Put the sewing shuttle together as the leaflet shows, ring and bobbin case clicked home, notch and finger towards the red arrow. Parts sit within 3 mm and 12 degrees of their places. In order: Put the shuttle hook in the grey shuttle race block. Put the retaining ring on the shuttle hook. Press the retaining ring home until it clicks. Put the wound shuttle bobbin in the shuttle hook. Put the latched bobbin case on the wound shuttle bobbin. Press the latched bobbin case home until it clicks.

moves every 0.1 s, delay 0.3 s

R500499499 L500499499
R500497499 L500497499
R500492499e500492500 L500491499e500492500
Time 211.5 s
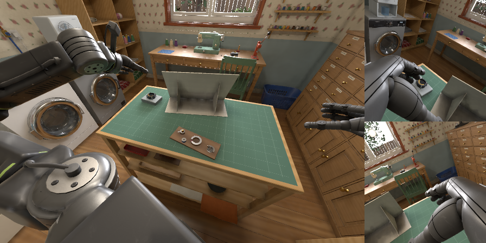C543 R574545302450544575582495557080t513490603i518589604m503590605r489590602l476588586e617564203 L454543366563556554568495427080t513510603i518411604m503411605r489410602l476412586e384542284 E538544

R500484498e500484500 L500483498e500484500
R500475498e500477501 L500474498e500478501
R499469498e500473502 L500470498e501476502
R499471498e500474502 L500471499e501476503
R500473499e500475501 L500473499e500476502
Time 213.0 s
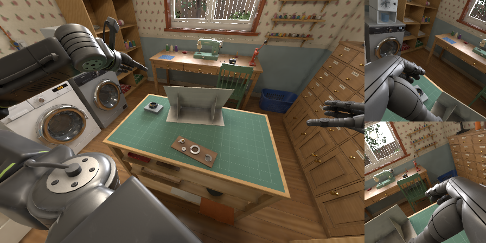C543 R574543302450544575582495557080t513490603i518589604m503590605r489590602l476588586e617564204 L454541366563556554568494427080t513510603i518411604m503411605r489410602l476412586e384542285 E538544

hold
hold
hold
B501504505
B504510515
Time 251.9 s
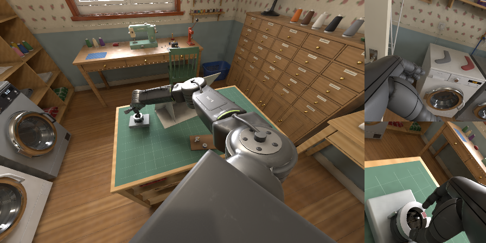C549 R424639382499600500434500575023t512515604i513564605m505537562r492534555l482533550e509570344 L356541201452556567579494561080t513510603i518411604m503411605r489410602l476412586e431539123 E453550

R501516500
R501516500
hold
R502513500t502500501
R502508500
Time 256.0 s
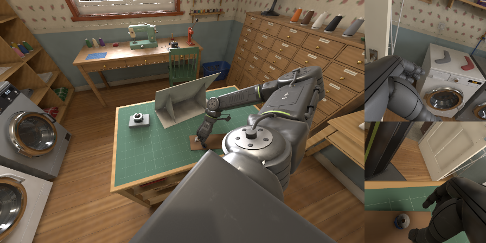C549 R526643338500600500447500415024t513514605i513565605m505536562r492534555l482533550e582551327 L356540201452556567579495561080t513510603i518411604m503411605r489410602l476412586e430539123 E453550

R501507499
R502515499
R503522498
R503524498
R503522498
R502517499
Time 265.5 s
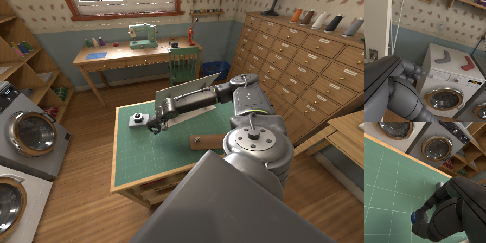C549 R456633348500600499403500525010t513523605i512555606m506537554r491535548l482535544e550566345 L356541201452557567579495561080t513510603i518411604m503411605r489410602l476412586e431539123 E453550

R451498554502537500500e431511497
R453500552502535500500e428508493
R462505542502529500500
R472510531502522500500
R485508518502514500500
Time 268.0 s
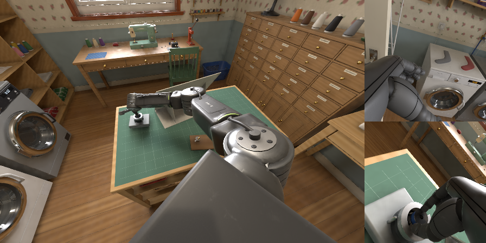C549 R424639382500600503452498588011t512523605i513555606m506537554r491535548l482535544e507577341 L356540201452556567579494561080t513510603i518411604m503411605r489410602l476412586e431539123 E453550

Rt501500500i500499500
Rt500499500i500501500
Rt500498500i500501500
Rt500497500i500502500
Rt500496500
Rt500490500i500509499m500499502r500499502l500499502
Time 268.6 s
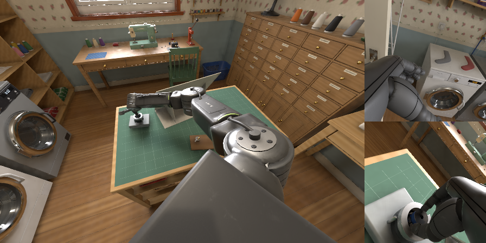C549 R424639382500600503452498588012t512523605i512557606m506537554r491535548l482535544e507577341 L356540201452556567579494561080t513510603i518411604m503411605r489410602l476412586e431539123 E453550

Rt500488500i500510499m500500505r500498503l500499503
Rt500488500i500507499r500499505
Rt501491500i500501500m500500505l500500502
Rt501497500r500500503
Rt500503500m500499503l500500501
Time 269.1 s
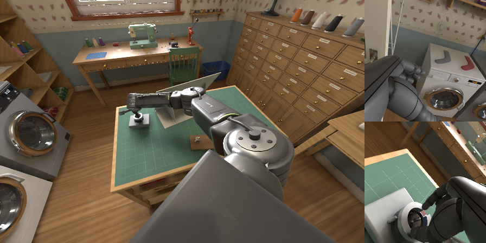C549 R424639382500600503452498588021t512516604i512564605m506537556r491534550l482534546e507577341 L356540201452556567579494561080t513510603i518411604m503411605r489410602l476412586e431539123 E453550

Rt500505500r500500502l500500501
Rl500500501
hold
Rl501500501
hold
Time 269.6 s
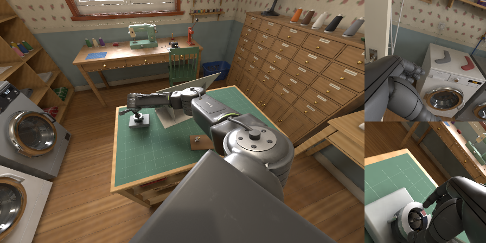C549 R424639382500600503452498588027t513511604i513565605m506536562r491534554l481534548e507577341 L356540201452556567579494561080t513510603i518411604m503411605r489410602l476412586e431539123 E453550

Rt500502500
Rl500499501
hold
R502499500
Rt500503500
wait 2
R511488497500495500500t499503500i500497500
R522478493500489500500t500505500i500495500
R539476487500479500500i500495500
R553483481499471500500i500496499
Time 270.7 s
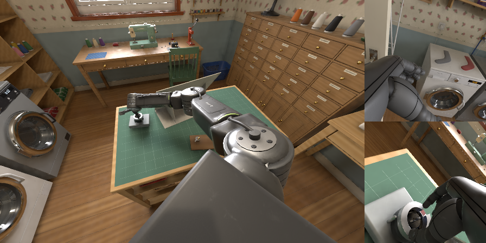C549 R424639382500600503452498588024t513514605i513565605m506536562r491534555l482533550e507577342 L356540201452556567579494561080t513510603i518411604m503411605r489410602l476412586e431539123 E453550

R563492476499465500500t501516496i502484496m500500498r500500498l501500499e578480508
R567497474499462500500t500503499i500496499m499500500r501500500l501500500
R568500474498461500500t501514496i502486496m500500498r500500499l501500499
R568501473498460500500t499493502i499507502m500500501r500500501l500500501
R568502474498460500500
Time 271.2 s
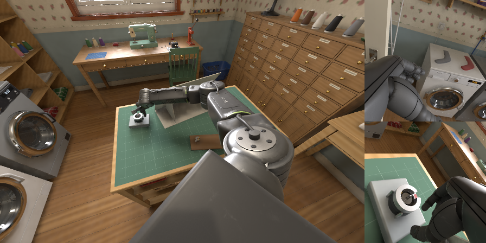C549 R438632377499600503430497571012t513521604i513557604m506536562r491534555l482533550e528572346 L356540201452556567579494561080t513510603i518411604m503411605r489410602l476412586e431539123 E453550

R568502474498461500500
R568502474499461500500
R568501474499461500500
R567501474499461500500
R567501474499460500500
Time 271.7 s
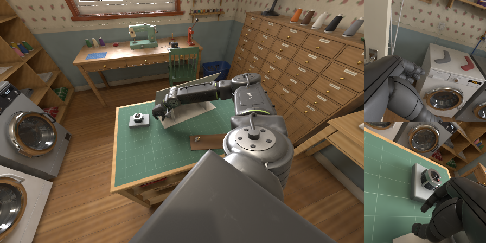C549 R465633367499600502403499525012t512521604i513557605m505536562r492534555l482533550e555564343 L356541201452556567579494561080t513510603i518411604m503411605r489410602l476412586e431539123 E453550

R566501474499460500500
R566501474498460500500
R566502474498460500500
R564504475498462500500
R555508478499467500500
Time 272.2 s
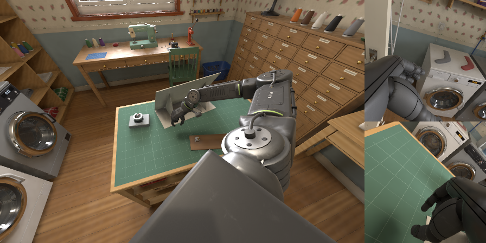C549 R491634357500600501404500472014t512520605i513558605m505536562r492534556l482533550e572557335 L356541201452556567579495561080t513510603i518411604m503411605r489410602l476412586e431539123 E453550

R543512482499474499500
R526510489499483499500
R514507494
hold
hold
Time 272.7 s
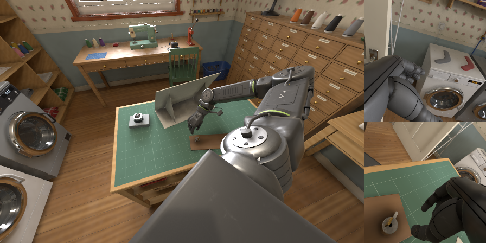C549 R514637348499600500428500431014t512520605i513558605m505536562r492534556l482533550e579552330 L356541201452556567579495561080t513510603i518411604m503411605r489410602l476412586e430539123 E453550

hold
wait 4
R499500499
hold
hold
hold
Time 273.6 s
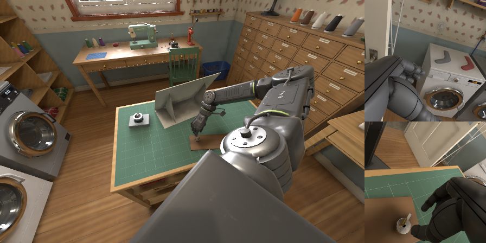C549 R518638347500600500434500425014t512520605i513558605m505536562r492534556l482533550e579552330 L356541201452556567579495561080t513510603i518411604m503411605r489410602l476412586e431539123 E453550

hold
R503507499
R504515499501499500500
R505522498
R505524498
R504521498
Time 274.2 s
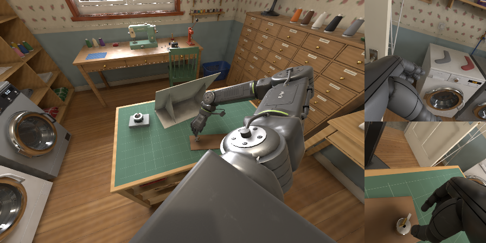C549 R518639347500600500434500425014t512520605i513558605m505536562r492534556l482533550e579552330 L356541201452556567579495561080t513510603i518411604m503411605r489410602l476412586e431539123 E453550

R503517498
hold
R501505499
hold
hold
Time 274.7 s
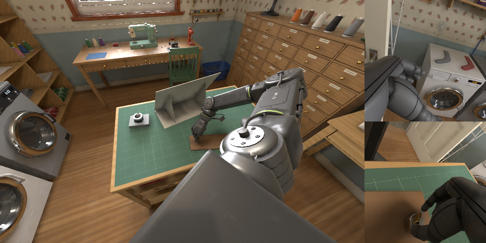C549 R520648346500600500434500425014t512520605i513558605m505536562r492534556l482533550e576555332 L356541201452556567579495561080t513510603i518411604m503411605r489410602l476412586e431539123 E453550

hold
hold
R499499500
hold
hold
R500500500
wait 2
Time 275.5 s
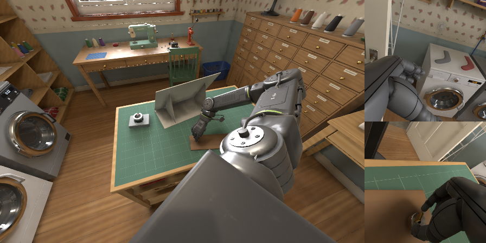C549 R519649346500600500434500425014t512520605i513558605m505536562r492534556l482533550e576556332 L356541201452556567579495561080t513510603i518411604m503411605r489410602l476412586e431539123 E453550

Rt501504500i500498500
Rt500506500i500496500
Rt500506500i500496500
Rt500505500i500496500
Rt500505500i500495500
Rt500505500
Rt500505500i500495500
Rt500503499i500497499
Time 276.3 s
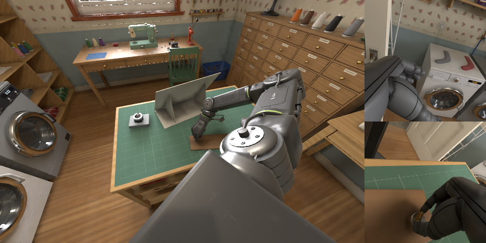C549 R519649346500600500434500425006t512526605i513554605m505536562r492534556l482533550e576556332 L356541201452556567579495561080t513510603i518411604m503411605r489410602l476412586e431539123 E453550

Rt501507497i501492497m500500498r500500498l500500498
Rt501508497m500500497
Rt501510497i502491497r500500497l501500498
Ri501492498m500500497l501500498
Rt501509498m500500497r500500498
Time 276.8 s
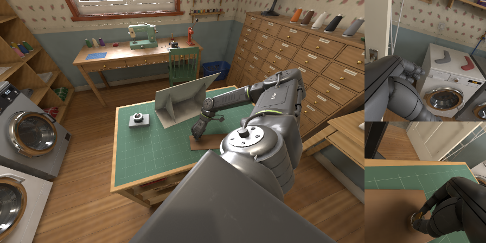C549 R519649346500600500434500425002t513529605i513551605m506536561r492534555l482533549e576556332 L356541201452556567579495561080t513510603i518411604m503411605r489410602l476412586e431539123 E453550

Rr500500498l500500498
hold
Rm500500497r500500498l500500498
hold
R500492499
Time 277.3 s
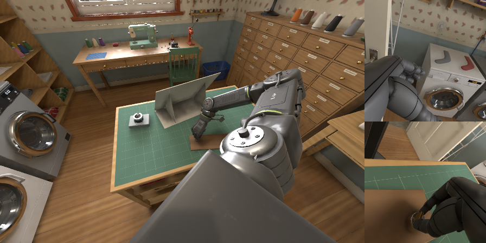C549 R519649346500600500434500425002t513529605i513551605m506536557r492534551l482533546e576556332 L356541201452556567579495561080t513510603i518411604m503411605r489410602l476412586e430539123 E453550

R498480499
R490469498500505500500m500501499r500501499l500501499
R477463497500515500500
R462465496500525500500
R451472495500532500500
R443480494500536501500r500501499l500501500
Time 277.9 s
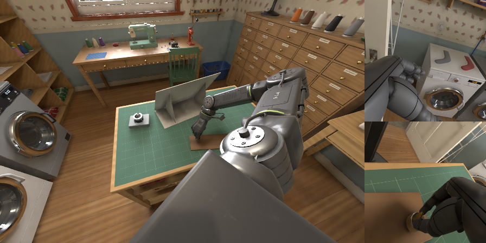C549 R518644346500600501434501425002t513529605i513551606m506537554r492534550l482533545e577554331 L356541201452556567579495561080t513510603i518411604m503411605r489410602l476412586e430539123 E453550

R440487494500537501500
R438490493500537501500
R437491493500537502500
R436491493500537502500
R436491495500537502500e468522520
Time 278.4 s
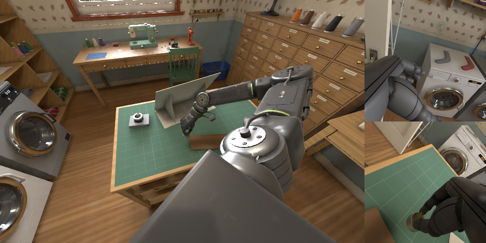C549 R500634345502600501409502458002t513529605i513551606m506537554r492535549l482535544e578552331 L356541201452556567579495561080t513510603i518411604m503411605r489410602l476412586e430539123 E453550

R436492499501537502500e460523522
R436492506501538502500
R438492515502538502500
R441493523502538502500
R446494531502538502500
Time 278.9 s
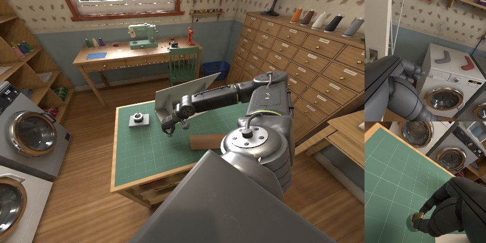C549 R476631342503600499400503507002t513529605i513551606m506537554r492535548l482535544e567560338 L356541201452556567579495561080t513510603i518411604m503411605r489410602l476412586e431539123 E453550

R450495537502538501500
R453496542501538501500e441518508
R455497544501538500500e439515505
R457497545501538500500e436512502
R457497545502537500500e433510498
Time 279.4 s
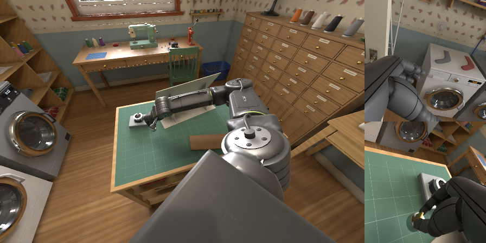C549 R453629351501600499416501555002t513529605i513551606m506537554r492535548l482535544e546571344 L356541201452557567579495561080t513510603i518411604m503411605r489410602l476412586e431539123 E453550

R457498545502537500500
R457499545502537500500
R462502540501534500500
R470508531501528500500
R480510521501520500500
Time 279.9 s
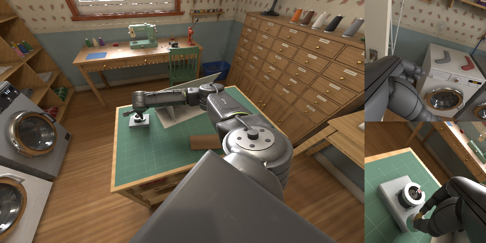C549 R435628369500600499454501589002t513529605i513551606m506537554r492535548l482535544e522575345 L356541201452556567579495561080t513510603i518411604m503411605r489410602l476412586e431539123 E453550

hold
hold
hold
R501500500501501500500
R501500500
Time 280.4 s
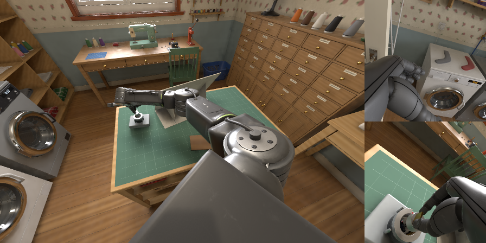C549 R423630381500600499488501599002t513529605i513551606m506537554r492535548l482535544e500577339 L356541201452557567579494561080t513510603i518411604m503411605r489410602l476412586e432539123 E453550

hold
R501500500
R501504499501500498500
R501507498502500497500
R501510498502499497500
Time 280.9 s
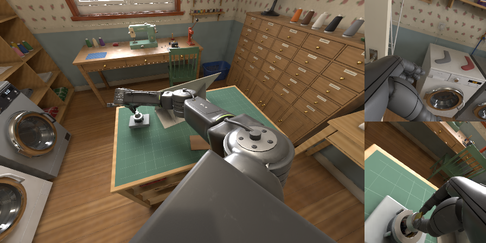C549 R423631382500600500490500600002t513529605i513551606m506537554r492535548l482535544e499577338 L356541201452556567579494561080t513510603i518411604m503411605r489410602l476412586e431539123 E453550

R501510499502499497500
hold
R501504500
hold
hold
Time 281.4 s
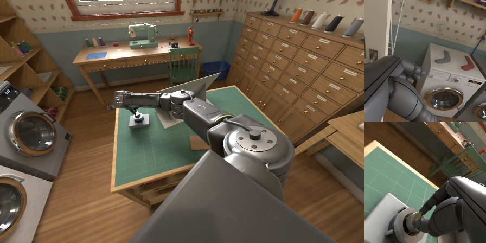C549 R423633381503600502489499599002t513529605i513551606m506537554r492535548l482535544e497578337 L356541201452556567579494561080t513510603i518411604m503411605r489410602l476412586e432539123 E453550

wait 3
R502499499
hold
hold
R502499500
hold
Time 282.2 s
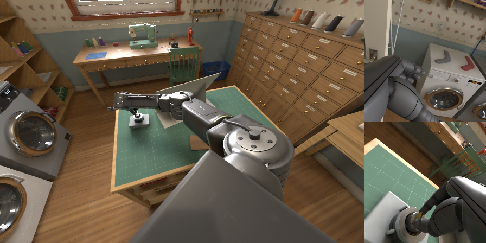C549 R422635381504600502489498599002t513529605i513551606m506537554r492535548l482535544e496578337 L356541201452556567579494561080t513510603i518411604m503411605r489410602l476412586e432539123 E453550

hold
R502501500499500501500
R502503501498500502500
R502504501
R502504501497500502500
R501503503492500500500
R501502504487500499500
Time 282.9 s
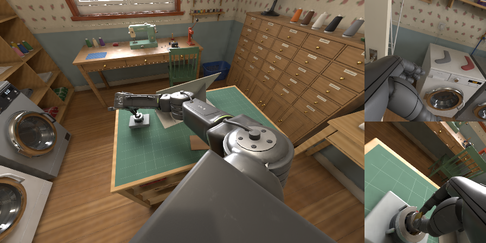C549 R423635381504600502489499599002t513529605i513551606m506537554r492535548l482535544e497579337 L356541201452556567579494561080t513510603i518411604m503411605r489410602l476412586e432539123 E453550

R500502504489500499500
R501502502
R501502500501500500500
R502502498506500501500
R502502497509500501500
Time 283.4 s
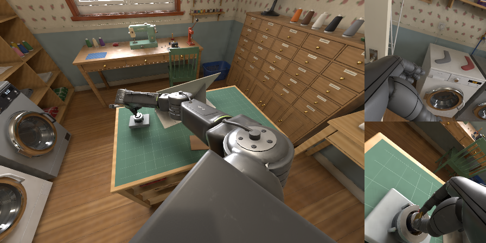C549 R423637382504599491489510599002t513529605i513551606m506537554r492535548l482535544e494578336 L356541201452556567579494561080t513510603i518411604m503411605r489410602l476412586e431539123 E453550

R502502496509500502500
hold
hold
hold
hold
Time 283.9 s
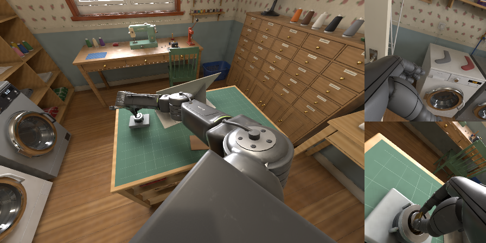C549 R423638382503600496489504599002t513529605i513551606m506537554r492535548l482535544e496579336 L356541201452556567579494561080t513510603i518411604m503411605r489410602l476412586e431539123 E453550

hold
Rt500504499i501496499
Rt501500500i500499500
Rt500499500i500501500
Rt500498500i500502500
Rt500498500i500502500
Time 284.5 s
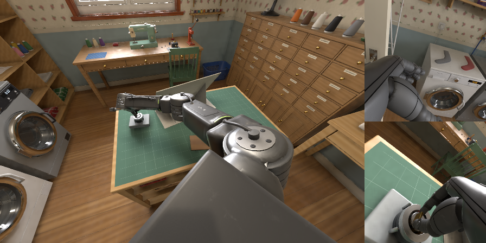C549 R423638382502600499489501599003t513529605i513552606m506537554r492535548l482535544e497580336 L356541201452556567579494561080t513510603i518411604m503411605r489410602l476412586e431539123 E453550

Rt500497500i500503500
Rt500493500i500506500m500500502r500500502l500500501
Rt500494499i500504499m500500504r500500503l500500502
Rm500500505r500499503l500498504
Rm500500505r500500502l500499503
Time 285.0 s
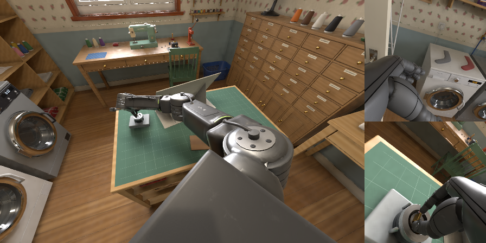C549 R423638382502600499489501599008t513525605i513555606m506537554r492535548l482535544e497580336 L356541201452556567579494561080t513510603i518411604m503411605r489410602l476412586e431539123 E453550

Rm499500504r500500502
Rm499499503r500500502l500500501
Rm500500502l500500501
Rm500500501r500500502
Rm500500501r500499502l501499502
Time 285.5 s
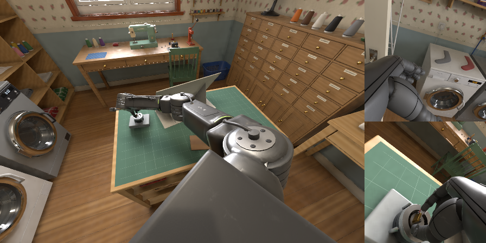C549 R423638382502600499489501599015t513520604i513558605m505537561r492535553l481534548e497580336 L356541201452556567579494561080t513510603i518411604m503411605r489410602l476412586e431539123 E453550

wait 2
R501495500t500504500i500497500
R502491500e502494503
R505490502501499501500e506493506
R508494502501498502500t500503500i500497500
R508501502t500503500i500497500
R506508501
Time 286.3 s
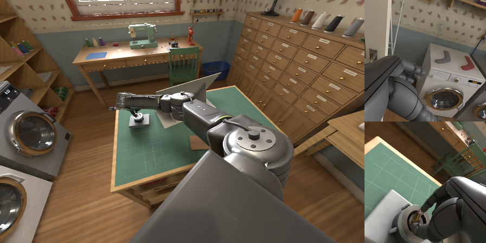C549 R423636382502600499489501599010t513523604i513556605m505536562r492534555l482532550e497579337 L356541201452556567579494561080t513510603i518411604m503411605r489410602l476412586e432539123 E453550

R503510501t500503499i500497499
R501509500t501515495i502485495m500500498r500500499l500501498
Rt500501500i500499500m500500501r499500500l500501500
Rt501512496i502489496m500500499r500500499l500500499
Rt499493503i499507503m500500501r500500501l500500501
